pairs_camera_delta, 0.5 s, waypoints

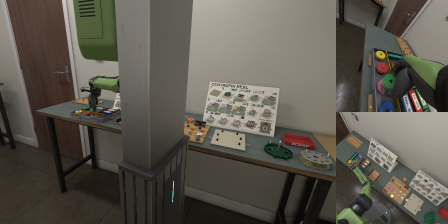R -504 -20 1207, -3 95 32, -54 -28 79, 41, tips 15 19 124, 24 74 125, 6 74 125, -10 43 56. Base. Camera 455, 3 -95 -32

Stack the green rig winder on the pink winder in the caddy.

position x=+0 y=+10 z=+5 grip=-15 thumb thumb_x=+1 thumb_y=+17 thumb_z=-3 index index_x=-1 index_y=-8 index_z=-1 middle middle_x=+0 middle_y=-9 middle_z=-2 ring ring_x=+0 ring_y=+0 ring_z=+0
